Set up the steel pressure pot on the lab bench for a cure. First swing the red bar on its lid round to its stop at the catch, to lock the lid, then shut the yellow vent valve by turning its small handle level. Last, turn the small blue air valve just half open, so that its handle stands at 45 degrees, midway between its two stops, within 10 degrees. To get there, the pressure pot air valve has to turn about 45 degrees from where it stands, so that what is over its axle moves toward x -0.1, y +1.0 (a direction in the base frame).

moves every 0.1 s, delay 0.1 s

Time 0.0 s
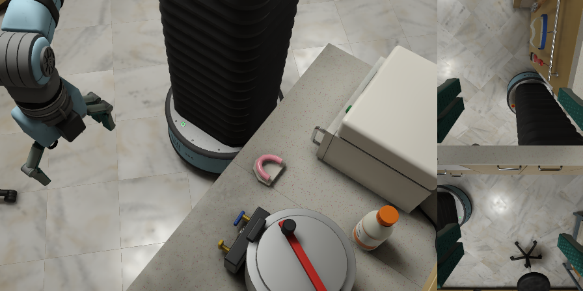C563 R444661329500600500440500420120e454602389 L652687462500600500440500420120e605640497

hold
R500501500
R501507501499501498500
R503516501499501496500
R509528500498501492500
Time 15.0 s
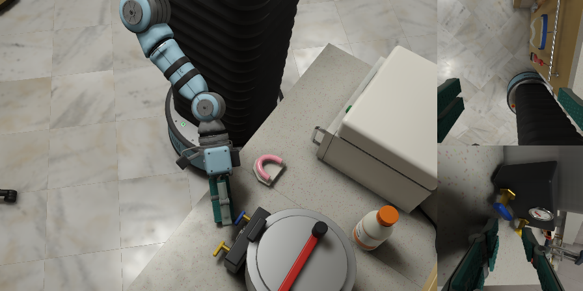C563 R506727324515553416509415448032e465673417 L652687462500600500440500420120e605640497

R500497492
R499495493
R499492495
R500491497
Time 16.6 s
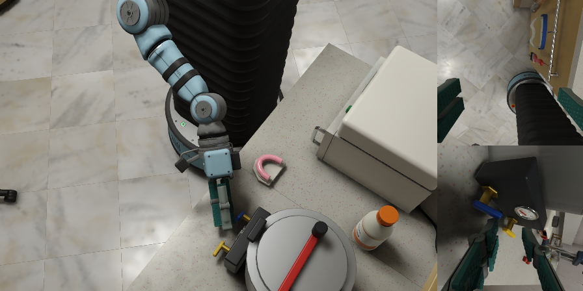C563 R505722321514553417510415448033e463671414 L652687462500600500440500420120e605640497

hold
hold
hold
hold
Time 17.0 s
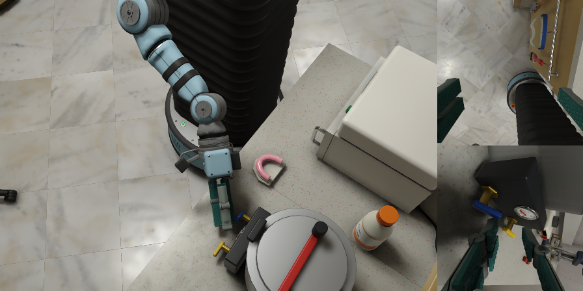C563 R505722321514553417510415448033e463671414 L652687462500600500440500420120e605640497

hold
hold
hold
hold
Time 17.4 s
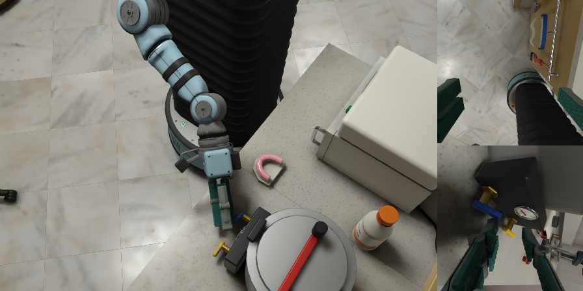C563 R505722321514553417510415448033e463671414 L652687462500600500440500420120e605640497

hold
hold
hold
hold
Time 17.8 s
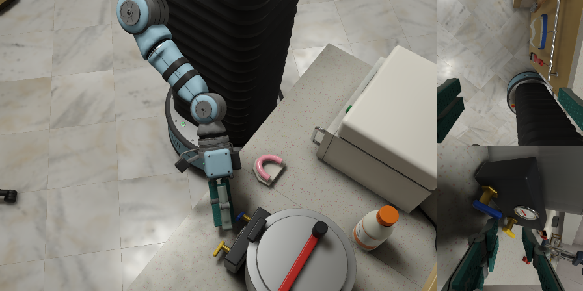C563 R505722321514553417510415448033e463671414 L652687462500600500440500420120e605640497

hold
hold
hold
hold
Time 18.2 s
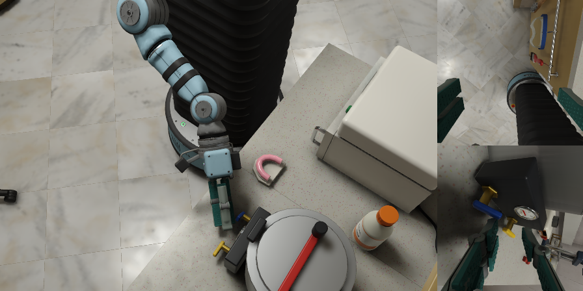C563 R505722321514553417510415448033e463671414 L652687462500600500440500420120e605640497

hold
hold
hold
hold
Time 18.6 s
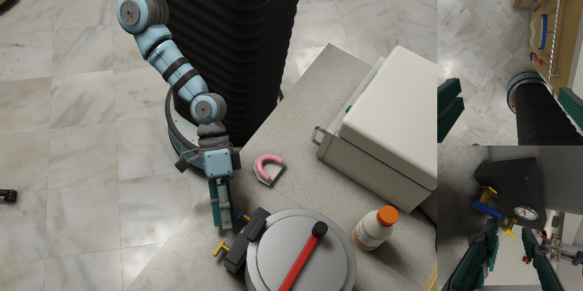C563 R505722321514553417510415448033e463671414 L652687462500600500440500420120e605640497

hold
hold
hold
hold
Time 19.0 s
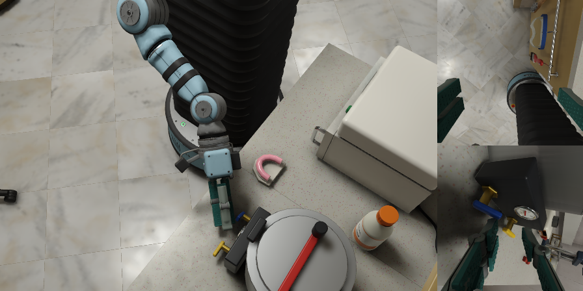C563 R505722321514553417510415448033e463671414 L652687462500600500440500420120e605640497

hold
hold
hold
hold
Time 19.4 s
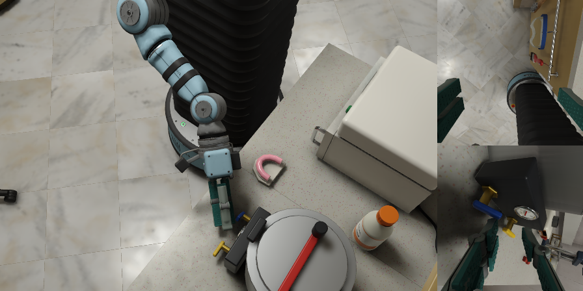C563 R505722321514553417510415448033e463671414 L652687462500600500440500420120e605640497

hold
hold
hold
hold
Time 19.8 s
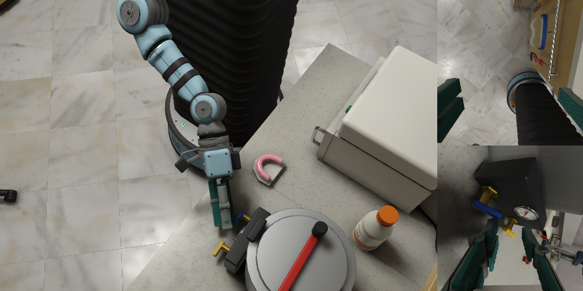C563 R505722321514553417510415448033e463671414 L652687462500600500440500420120e605640497

hold
hold
hold
hold
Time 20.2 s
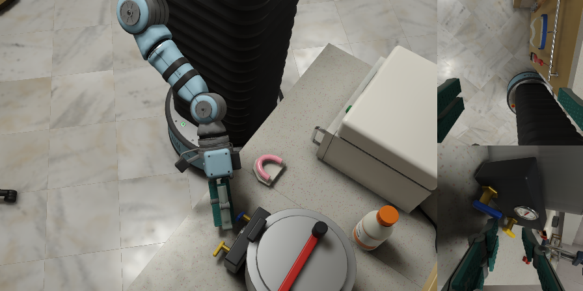C563 R505722321514553417510415448033e463671414 L652687462500600500440500420120e605640497

hold
hold
hold
hold
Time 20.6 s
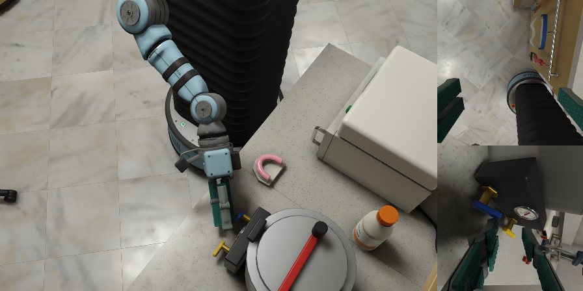C563 R505722321515553417510415448033e463671414 L652687462500600500440500420120e605640497

hold
hold
hold
hold
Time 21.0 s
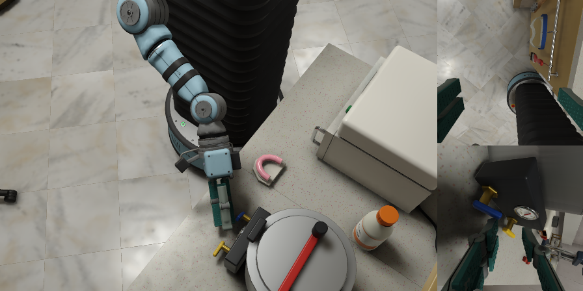C563 R505722321515553417510415448033e463671414 L652687462500600500440500420120e605640497

hold
hold
hold
hold
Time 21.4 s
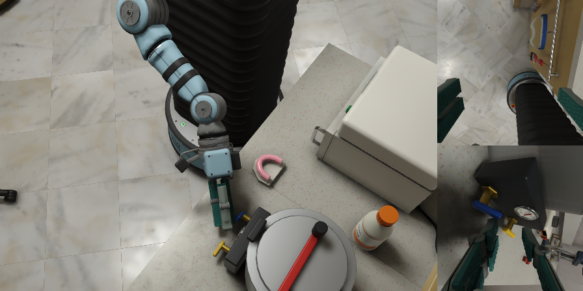C563 R505722321515553417510415448033e463671414 L652687462500600500440500420120e605640497

hold
hold
hold
hold
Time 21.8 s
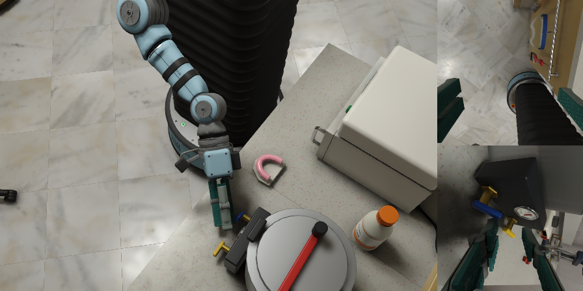C563 R505722321515553417510415448033e463671414 L652687462500600500440500420120e605640497

hold
hold
R493497507500500499503
R484493516500500499526
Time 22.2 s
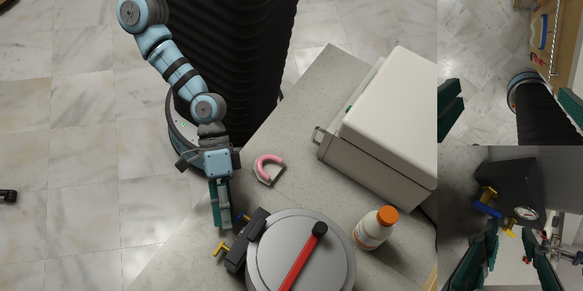C563 R505722321515553417510415448033e463671414 L652687462500600500440500420120e605640497

R481483526
R484471531499500499537
R487465534
R488465534500500500533
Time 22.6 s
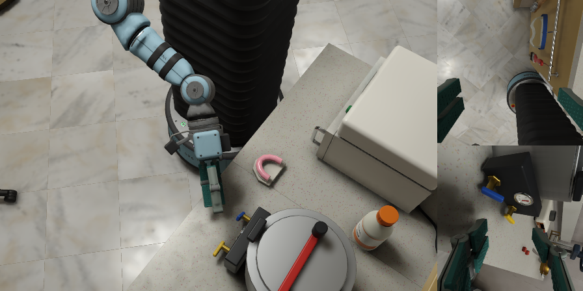C563 R499715330515553417509415448067e449664416 L652687462500600500440500420120e605639497

R490469530
R493475523
R496485514
hold
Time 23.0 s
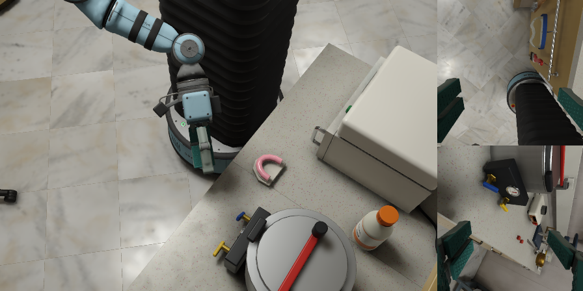C563 R495702344516553417509415448100e436645411 L652687462500600500440500420120e605639497

hold
hold
hold
R500499501
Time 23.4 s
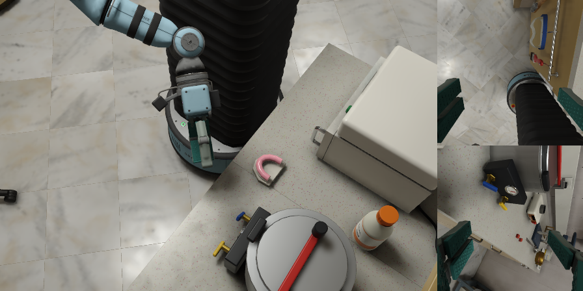C563 R495701344515553417509415448100e436643410 L652687462500600500440500420120e605640497

hold
hold
hold
hold
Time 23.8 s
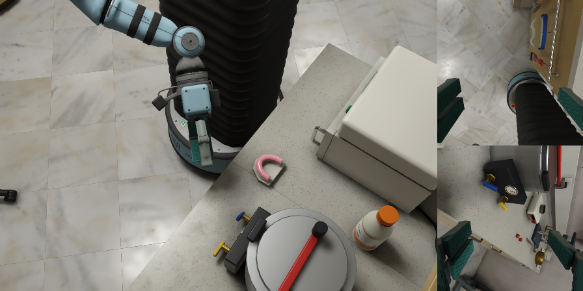C563 R495701345515553417509415448100e435643410 L652687462500600500440500420120e605640497

hold
hold
hold
hold
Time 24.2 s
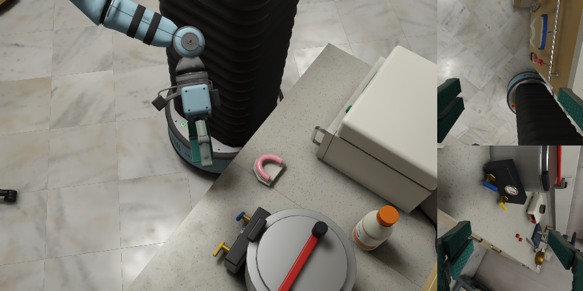C563 R495701345515553417509415448100e435643410 L652687462500600500440500420120e605640497

hold
hold
hold
hold
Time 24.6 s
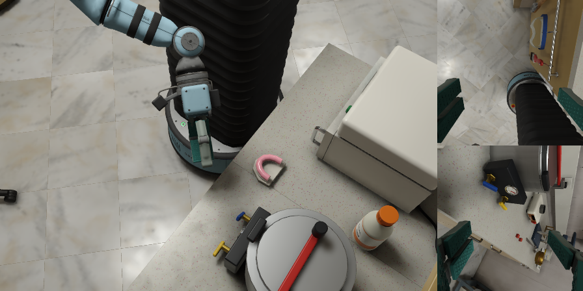C563 R495701345515553417509415448100e435643410 L652687462500600500440500420120e605640497

hold
hold
hold
hold
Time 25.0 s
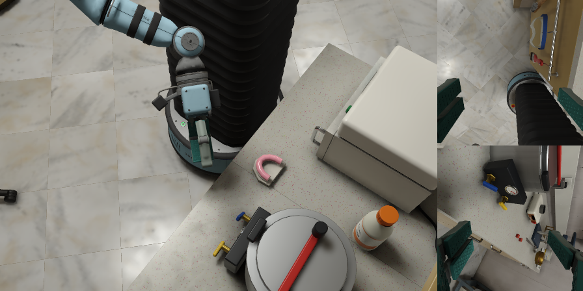C563 R495701345515553417509415448100e435643410 L652687462500600500440500420120e605640497

hold
hold
hold
hold
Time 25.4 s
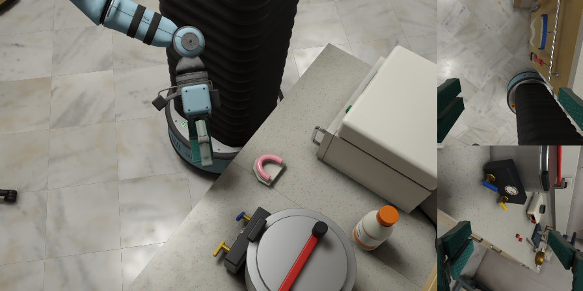C563 R495701345515553417509415448100e435643410 L652687462500600500440500420120e605640497

hold
hold
hold
hold
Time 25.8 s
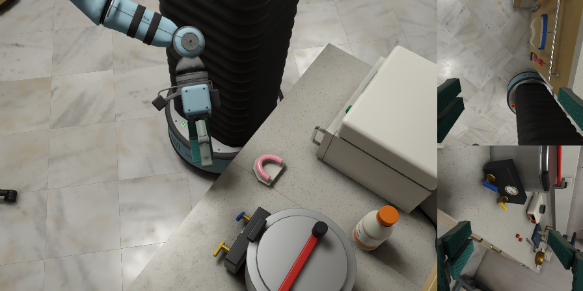C563 R495701345515553417509415448100e435643410 L652687462500600500440500420120e605640497

hold
hold
hold
hold
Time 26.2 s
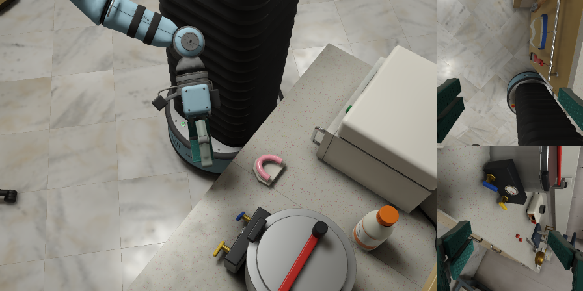C563 R495701345515553417509415448100e435643410 L652687462500600500440500420120e605640497

done
